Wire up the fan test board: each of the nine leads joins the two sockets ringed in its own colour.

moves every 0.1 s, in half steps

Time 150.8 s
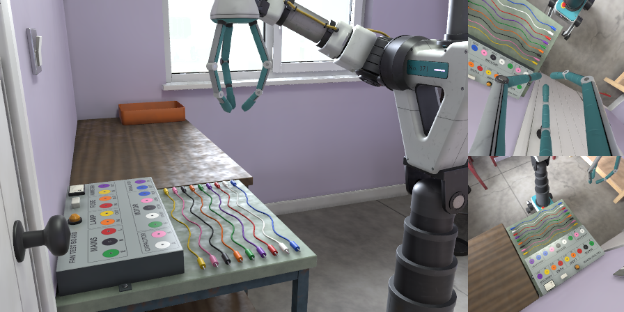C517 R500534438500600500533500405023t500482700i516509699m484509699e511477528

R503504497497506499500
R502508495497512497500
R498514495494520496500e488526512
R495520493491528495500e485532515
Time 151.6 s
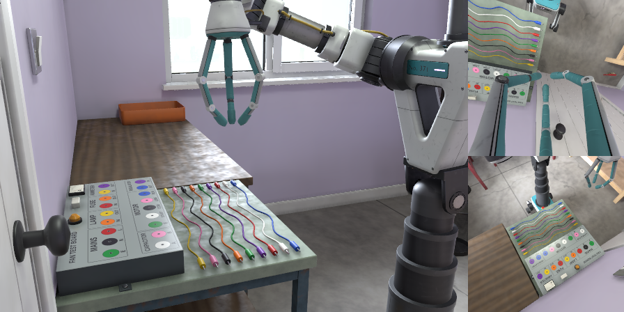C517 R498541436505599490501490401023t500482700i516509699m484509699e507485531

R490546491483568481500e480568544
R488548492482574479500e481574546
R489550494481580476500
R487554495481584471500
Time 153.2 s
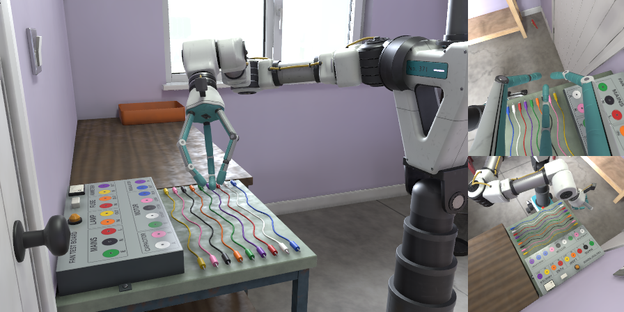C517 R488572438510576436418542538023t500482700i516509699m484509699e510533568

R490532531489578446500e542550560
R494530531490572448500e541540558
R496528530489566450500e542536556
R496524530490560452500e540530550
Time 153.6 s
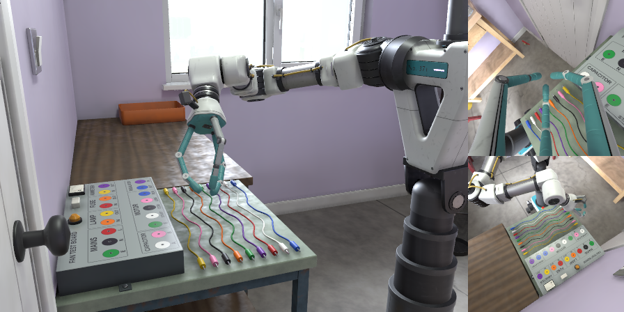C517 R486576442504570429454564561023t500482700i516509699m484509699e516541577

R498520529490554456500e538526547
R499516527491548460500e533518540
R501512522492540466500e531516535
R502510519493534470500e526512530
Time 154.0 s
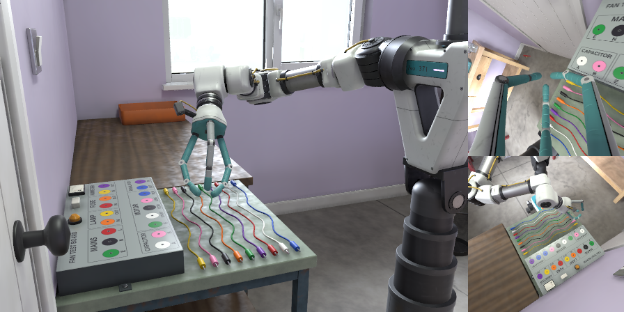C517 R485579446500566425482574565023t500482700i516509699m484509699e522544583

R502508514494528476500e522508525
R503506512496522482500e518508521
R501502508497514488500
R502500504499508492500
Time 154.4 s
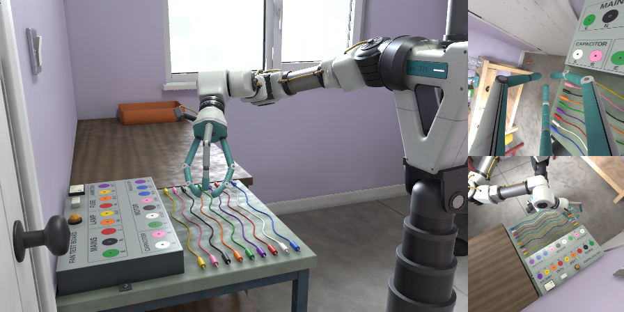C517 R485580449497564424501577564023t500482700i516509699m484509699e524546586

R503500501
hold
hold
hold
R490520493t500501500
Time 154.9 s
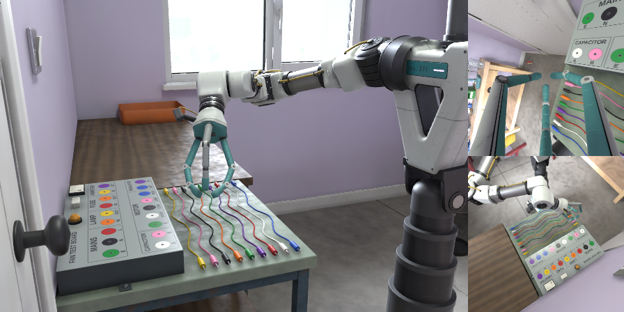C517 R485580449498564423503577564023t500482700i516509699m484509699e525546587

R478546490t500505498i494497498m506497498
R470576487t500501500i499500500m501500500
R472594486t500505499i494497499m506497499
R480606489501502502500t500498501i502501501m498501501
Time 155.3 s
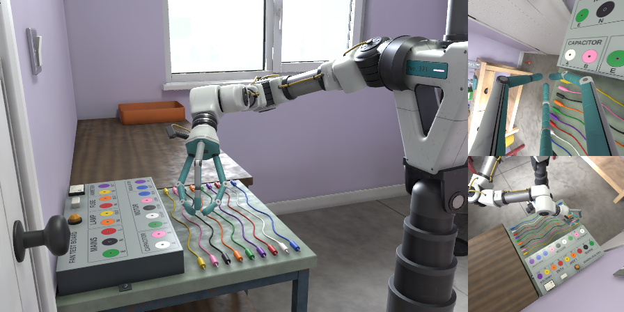C517 R480592447498564423503577564014t500486699i511506698m489506698e524550584

R488608492i502501501m498501501
R494596496
R497578499
R502552499
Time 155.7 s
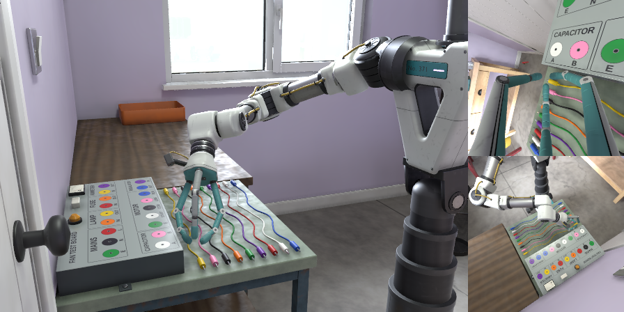C517 R478607446497564423502577564020t500483699i514508699m486508699e526557582

R502528499
hold
hold
hold
hold
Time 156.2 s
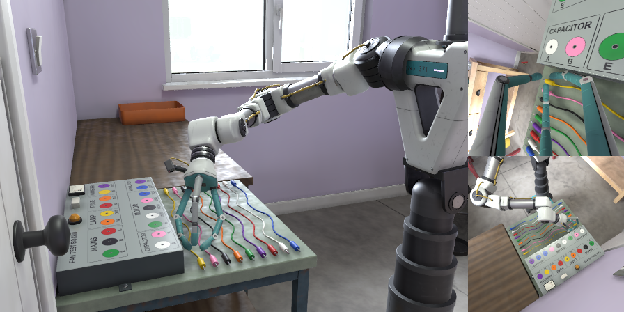C517 R478610446497564423503577564020t500483699i514508699m486508699e526558582

R508516499e503498503
R515532500
R515546500
R511548500500502500500
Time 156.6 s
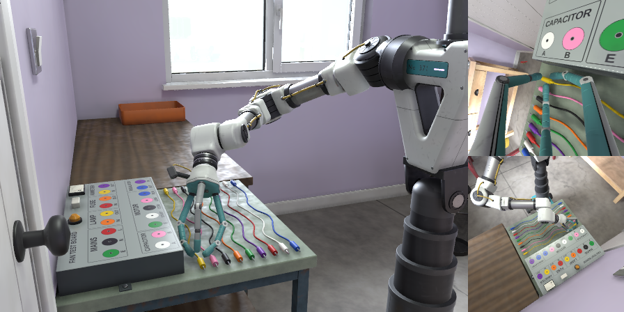C517 R480615447497564423503577564020t500483699i514508699m486508699e527559582

R506534499
hold
Rm498503501
Ri501503501m497504501
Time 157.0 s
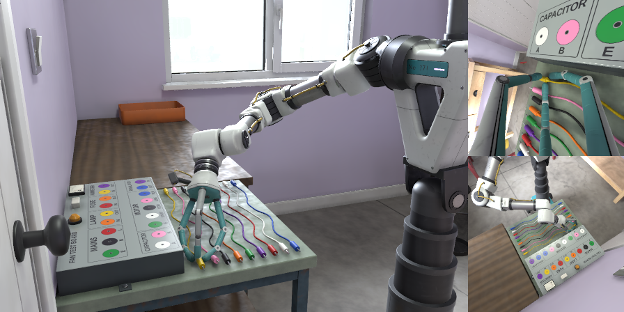C517 R480617447496564423503577564018t500483699i514506699m488505698e528561582

Rm497505501
Ri501504501m497506502
Rt500497500i481492493m520491491
Ri476490490m523489490
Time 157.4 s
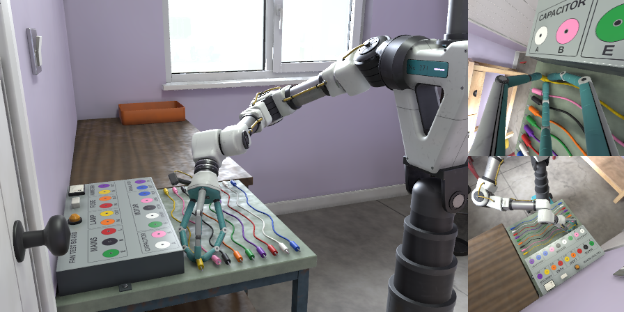C517 R480618447496564424503577564010t500482699i508502697m493502696e528561582

R503502497
Ri483497493m516497494
Ri484500494m516500494
Rm516500495
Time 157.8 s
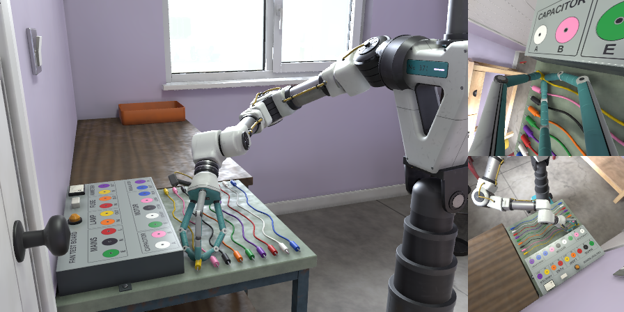C517 R480618447496564423503577564010t500480699i507499696m494499695e528561581

Ri484499494
hold
hold
hold
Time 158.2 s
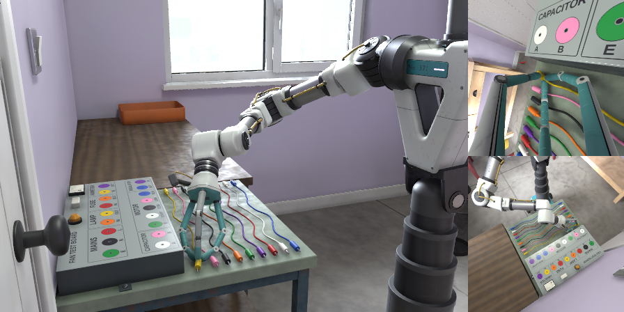C517 R480618447496564423503577564010t500480699i507500696m494499696e528561581

R502468504509494505500
R498438510517490510500
R492420517527484517500
R486422523533482520500
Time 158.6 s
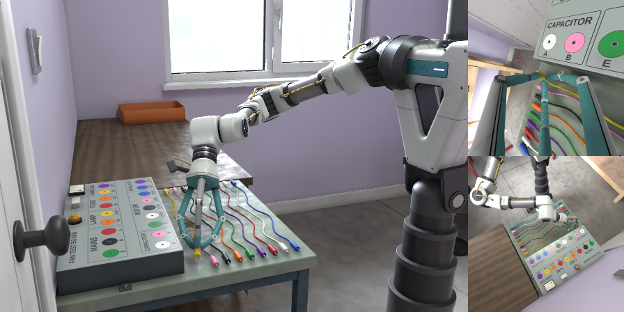C517 R479611449496571429495570571010t500480699i507500696m494499696e525557581

R481430530536480521500
R477438536536478523500
R474442540538478523500
R470448541539478524500
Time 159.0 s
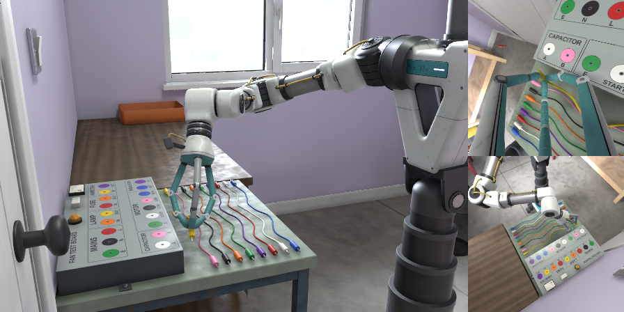C517 R476603455495581442481556581010t500480699i507500696m494499696e520550579

R465452539539478524500e468450477
R460456539539478524500
R458456538539478524500
R455460537538478523500
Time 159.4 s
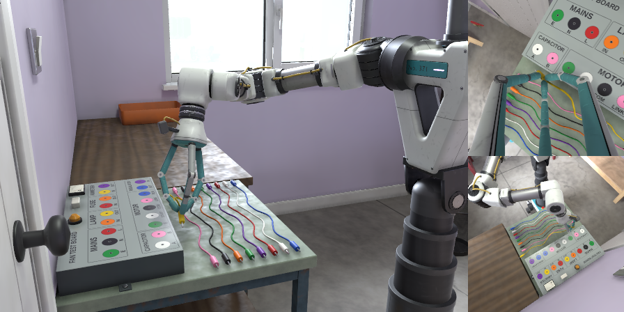C517 R468596463488592462462532587010t500480699i507500696m494499696e515542574

R454462535538478523500
R452464534538478523500
R450464531539478524500
R447466530539478524500
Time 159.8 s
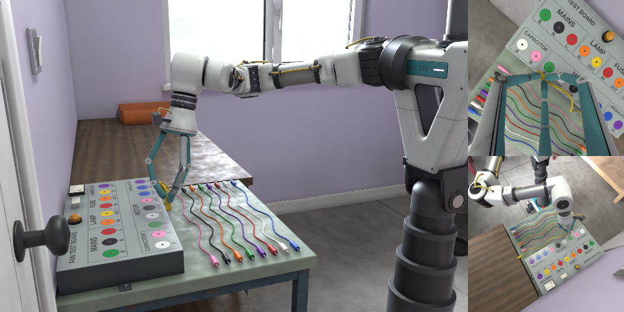C517 R459591470480596479449508586010t500480699i507500696m494499696e511537568

R448468525539478524500
R445470524539478524500
R443470520537478525500
R443472519537478525500e484474463
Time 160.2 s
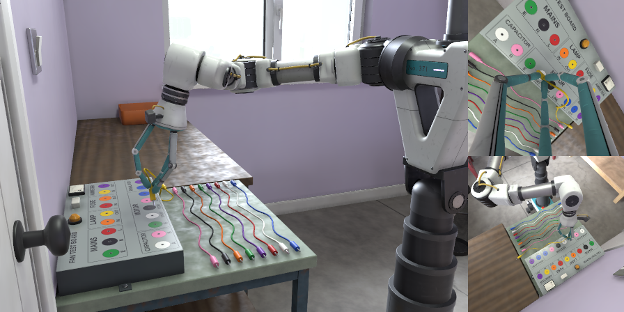C517 R449586475469595496440483578010t500480699i507500696m494499696e507532562

R441474515537478525500e483474462
R440476513539478524500e485476461
R439480509539478524500e484478459
R438480508539478524500
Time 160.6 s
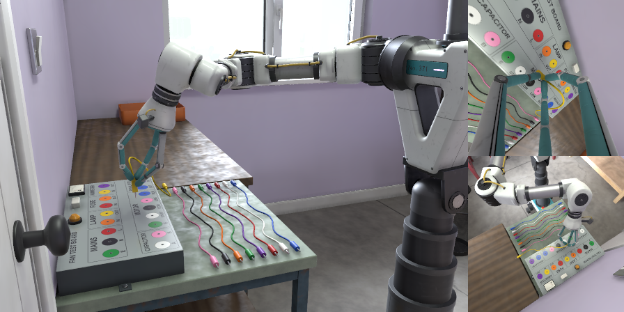C517 R438583478457589511434460564010t500480699i507500696m494499696e505528555

R436484504537478525500
R436488500537478525500
R437504497537478525500
R445520494536480523500
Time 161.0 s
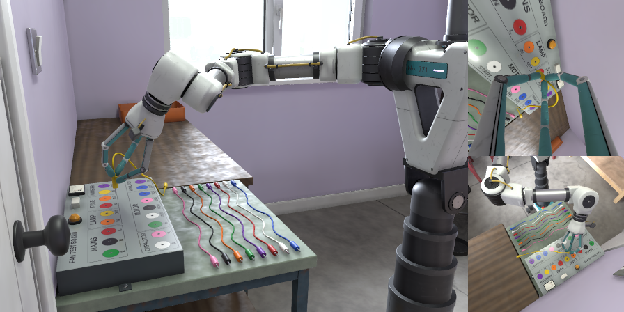C517 R427581480444579523434440546010t500480699i507500696m494499696e503526549

R461542495528484518500
R478554494
R491546500
R497528499
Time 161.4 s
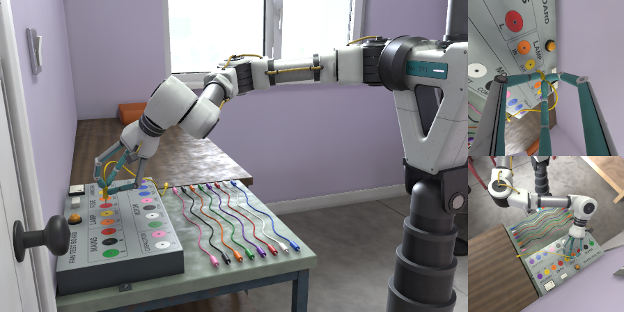C517 R422589479438573527436432536010t500480699i507500696m494499696e502530545

R502512499
hold
hold
R504498498
Re500494500
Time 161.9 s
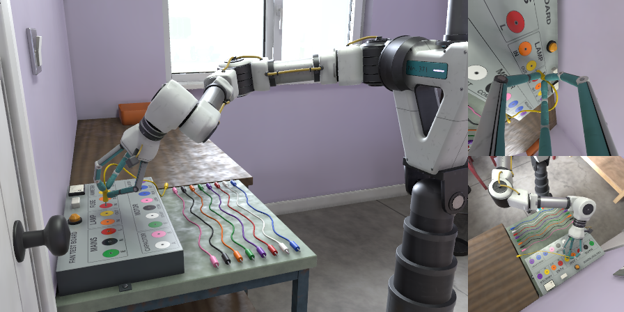C517 R422590479437573527436432536010t500480699i507500696m494499696e502531545

hold
hold
hold
hold
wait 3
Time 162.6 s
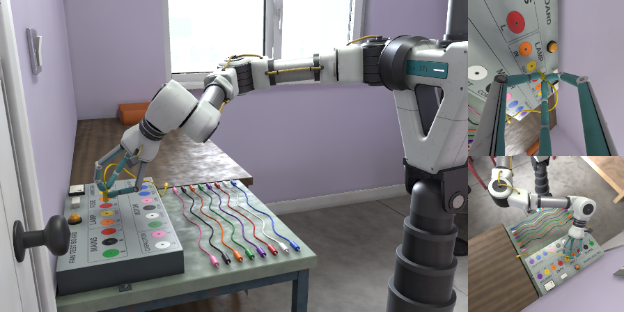C517 R422590479437573527436432536010t500480699i507500696m494499696e502530545

R497506499500500496500
R496514500500500491500
R496520500500500491500
R498518501
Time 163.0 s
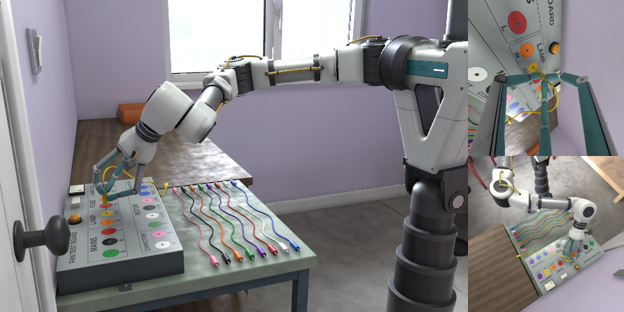C517 R421593479440576527433435536010t500480699i507500696m494499696e502531544

R502514499
R502512499
R504514498
R504514498
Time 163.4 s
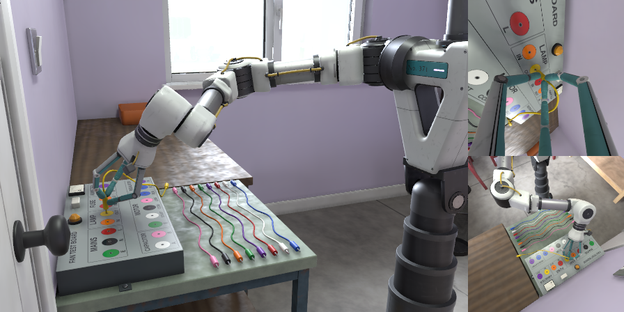C517 R421595479441576527433435536010t500480699i507500696m494500696e502532543

R506514499
R506514499
R506518499
R506520499
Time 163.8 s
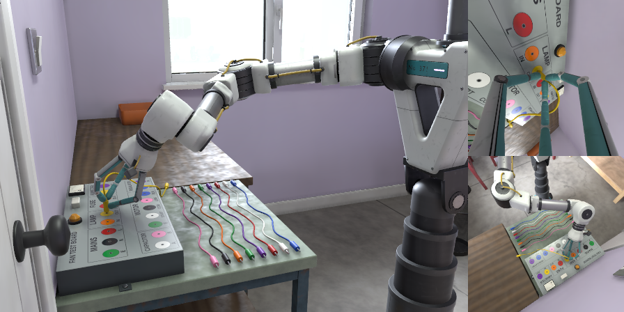C517 R422597479440576527433435536010t500480699i507502696m494501696e502534543

R508520499
R509524496
R509526496
R510528498
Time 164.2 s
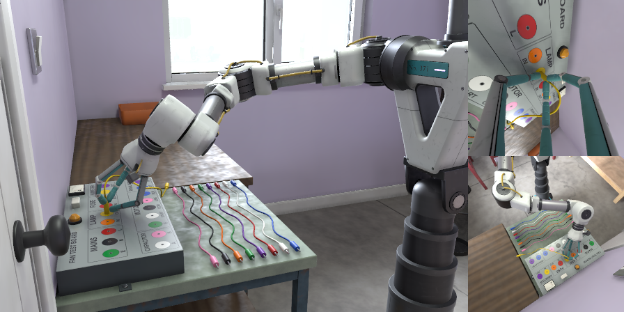C517 R423599479440575527434434536012t500480699i508505696m494504696e502535543

R510528498
R512530497
R508528499e501508497
Ri483490493m515489494e499504498
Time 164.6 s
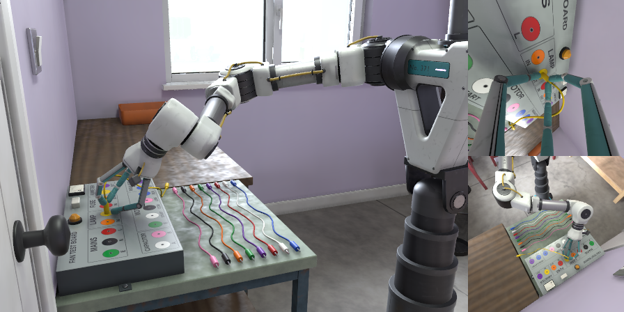C517 R424600479439575527434434536016t500480699i508509697m494510697e503536543

Ri483489493m515489494
Ri483489493
hold
hold
R503508501t500502499i505498502m495497502
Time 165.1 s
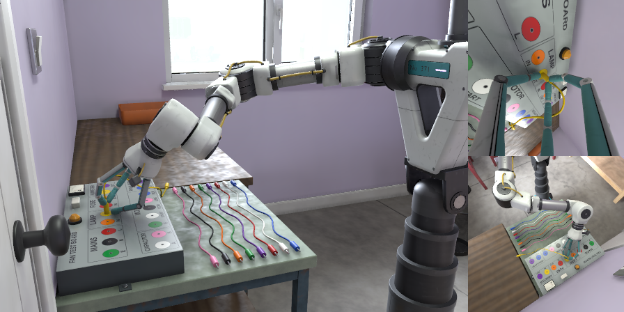C517 R424601479439575527435434536016t500481699i508509697m494510697e502535543

R502496499t500506498i499495500m500493500
R500492500t500507498i497494499m502493499
R502490499i496494499
R507484497t500497502i506501502m492500502
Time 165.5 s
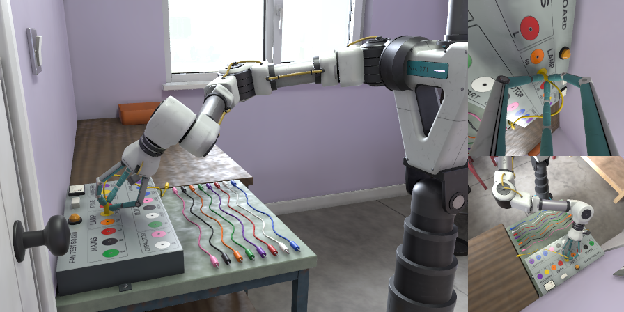C517 R423600479440576527433435536010t500487697i509506697m493507697e502535543

R513474494501498497500t500496502i507502503m490502503
R513446494507492495500i507503503
R509418496513484490500i502501501m498501501e497454503
R505402498519474487500i499500499e495438504
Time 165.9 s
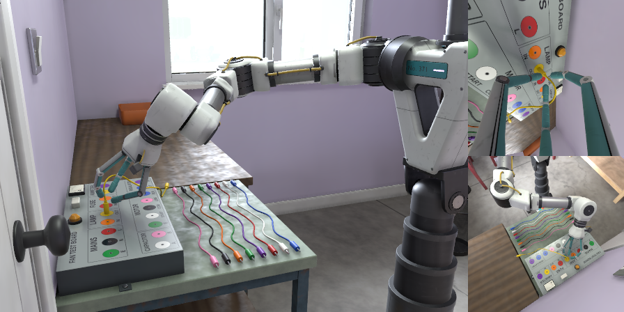C517 R425592478442577527429436530023t500484699i516509700m484509700e502532543

R504398500523468483500e496432502
R503402501526462480500e497434503
R503402503528462479500e500436504
R504404505528460479500e501438502
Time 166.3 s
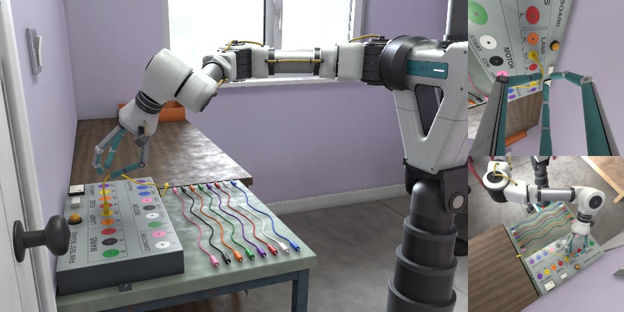C517 R425577478444579526419441506021t500484699i515508699m485508700e501521544

R503404507528462479500
R506404513526460480500
R508408518526460480500
R511412530528460479500
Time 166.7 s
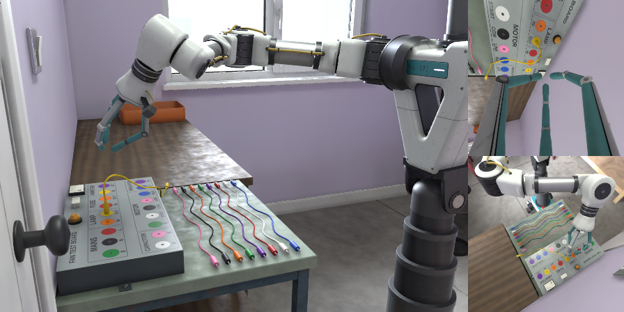C517 R426562481448581526415452480021t500484699i515508699m485508700e502511545

R513418540528462479500
R517430554528462479500
R522444565528462479500
R524460575528462479500e521472558
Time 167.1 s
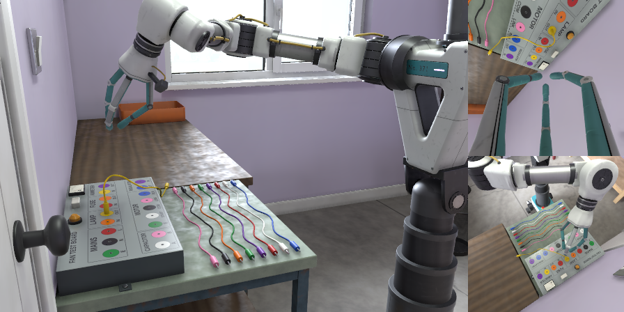C517 R428553488451583527416464458021t500484699i515508699m485508700e504505550

R525476581528460479500e524476564
R526488585528460479500
R527500586528460479500
R527508586528462479500
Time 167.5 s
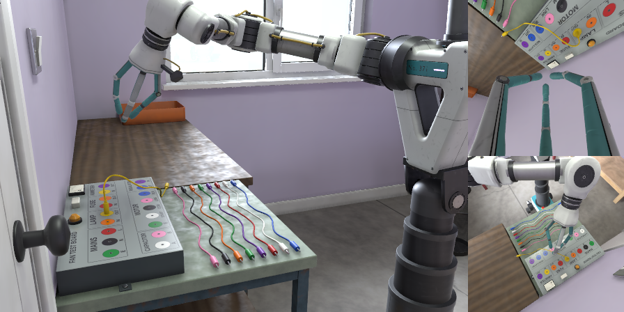C517 R432550503455584530427484434021t500484699i515508699m485508700e508501560

R526514585526462480500
R525520583526462480500
R525524583528462479500
R525528581528462479500
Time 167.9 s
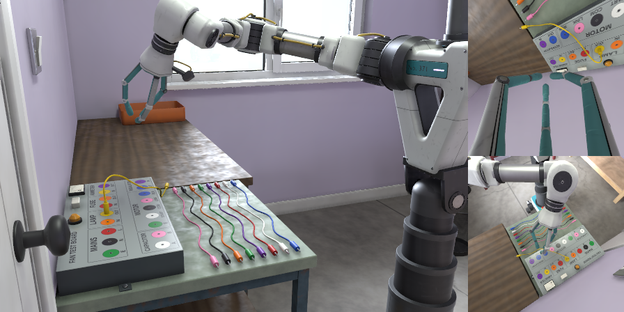C517 R436554517457584533442502419021t500484699i515508699m485508700e512503571

R526530578528462479500
R526534578528460479500
R526536578528460479500e534514557
R525540576528460479500e535514555
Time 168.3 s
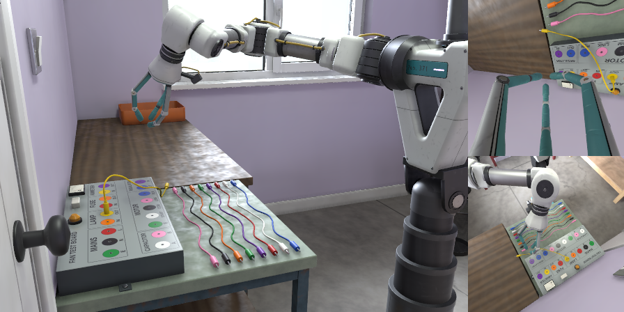C517 R440560530459584536462521410021t500484699i515508699m485508700e517506580

R523544573528462479500
R524548570528462479500
R521552567528462479500
R522558565526462480500
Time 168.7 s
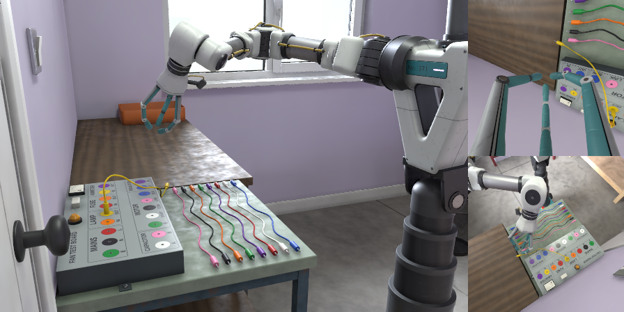C517 R443568542461583541485538409021t500484699i515508699m485508700e522508588

R519562559526460480500
R519570553528460479500
R516574546528460479500
R514580537528462479500e514520518
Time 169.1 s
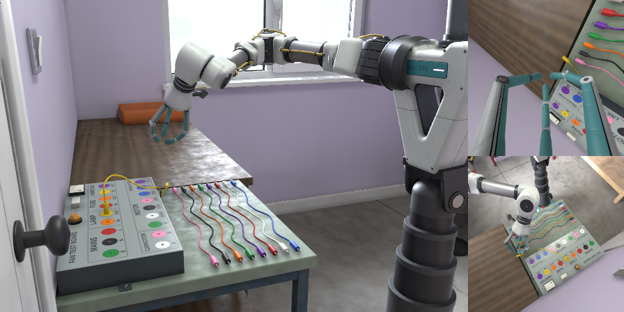C517 R446579551461581544510551415021t500484699i515508699m485508700e526513593

R513582529527462482500
R509586520527460482500
R508588514528460479500
R506590508528460479500
